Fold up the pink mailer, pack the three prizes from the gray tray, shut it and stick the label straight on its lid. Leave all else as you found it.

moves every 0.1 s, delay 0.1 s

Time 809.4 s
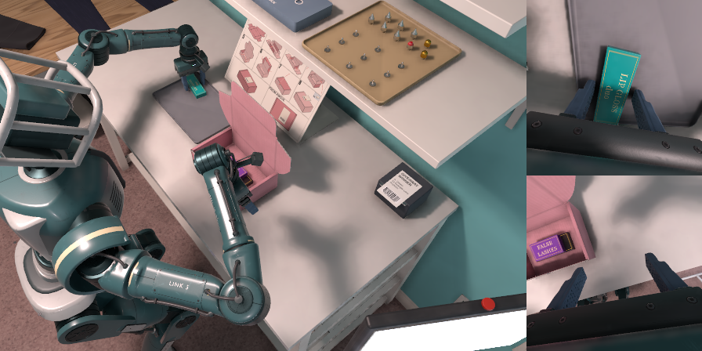C556 R490745398529594519554500416088e494711317 L439793549500600500413500451051e376721512

L501500501500500500493
hold
L500500500500500500493
hold
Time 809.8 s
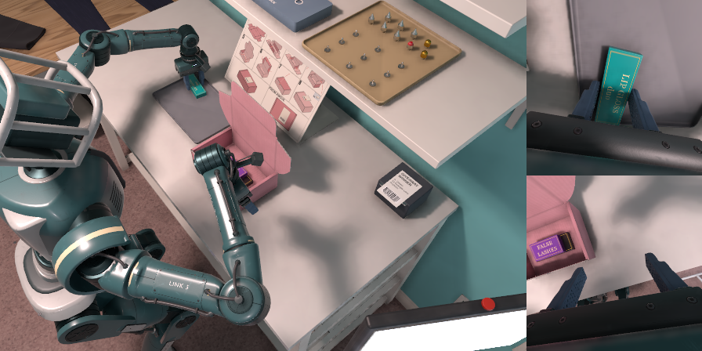C556 R490745398529594519554500416088e494711317 L440793549500600500413500451039e377721512

L500500500500500500493
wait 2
L500499500
L500491500
L500479500
L500464500500499500500
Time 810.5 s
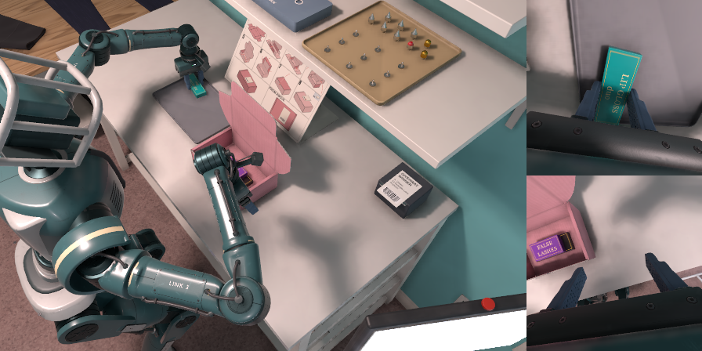C556 R490745398529594519554500416088e494711317 L440790549500600500413500451039e376719512

L500452498
L501450490500498500500e492476500
L502457479500498500500
L503472464500498500500
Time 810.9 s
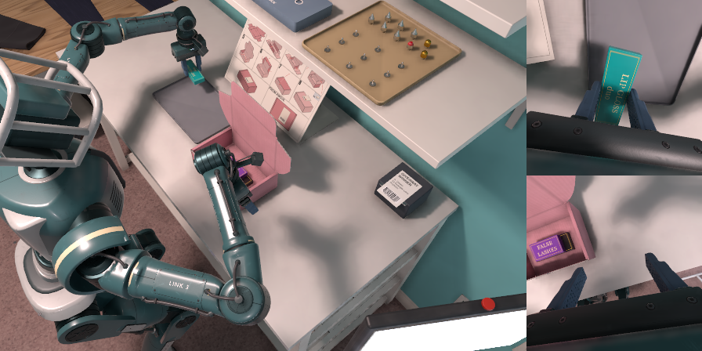C556 R490745398529594519554500416088e494711317 L440770546500600500414500449039e372710513

L504486453500497500500
L505494448
L505497447499498500500e497495500
L505499446499498500500e500494499
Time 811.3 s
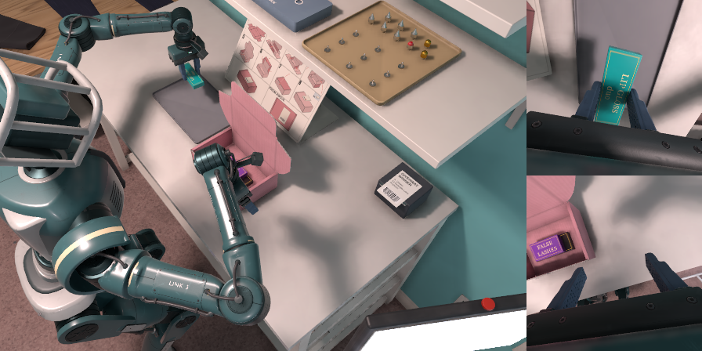C556 R490745398529594519554500416088e494711317 L442764526500600501416501446039e367707513

L505499446499498500500e502495499
L505498446499498500500e507494498
L505498446499498500500
L505499446499498500500
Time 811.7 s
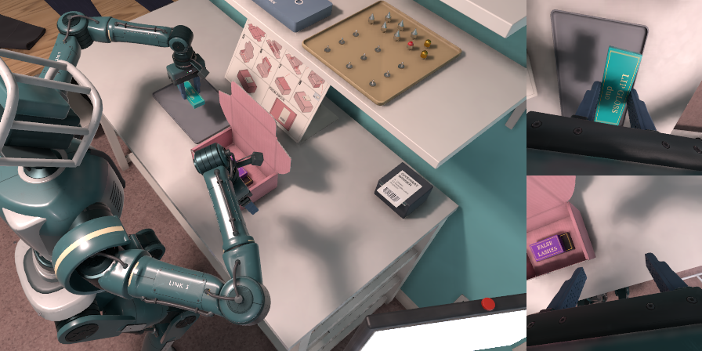C556 R490745398529594519554500416088e494711317 L444764502500600501417501444039e370705512

L506498447499498500500
L508498448500498500500
L511498449500498500500e530491490
L519500452499498500500e537491486
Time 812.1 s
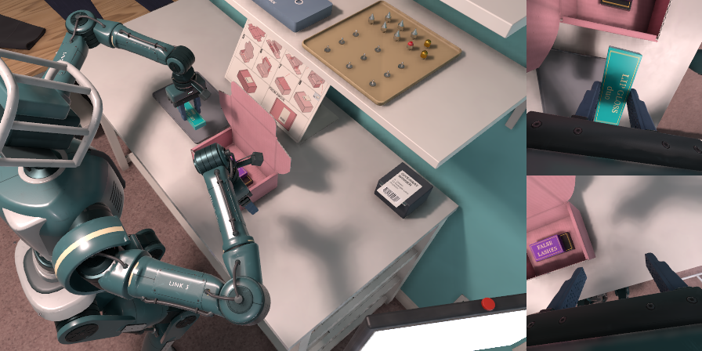C556 R490745398529594519554500416088e494711317 L447763479500600501419501441039e380702509

L529501457499498500500e543494482
L537503464e546498478
L543503469500499500500e545499474
L546503473
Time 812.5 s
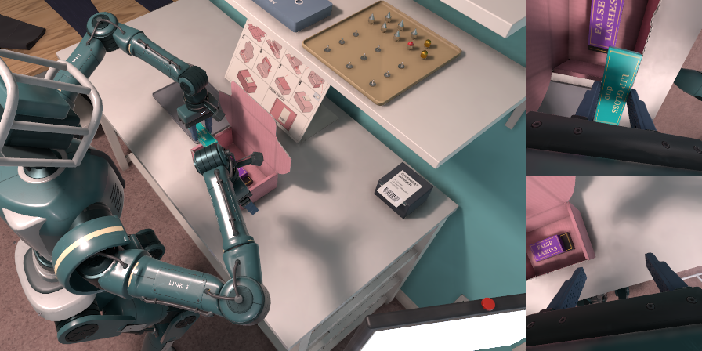C556 R490745398529594519554500416088e494711317 L461764461499600500421500439039e400700499

L544503477500499499500
L527502486
L509501496
hold
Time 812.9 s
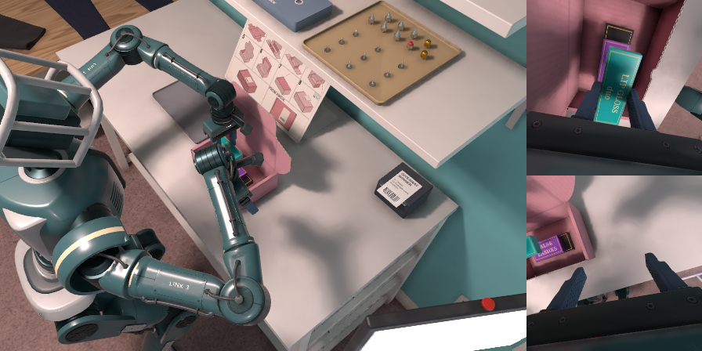C556 R490745398529594519554500416088e494711317 L476765453499600500422500438039e411702491

hold
L502511502
L503523502
L502527502
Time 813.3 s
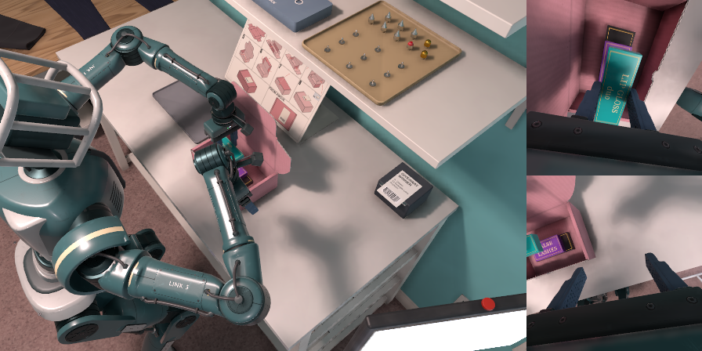C556 R490745398529594519554500416088e494711317 L476768453500600500422500438039e412705492

L501526501e502509500
L500526500
L500524500
L500520500
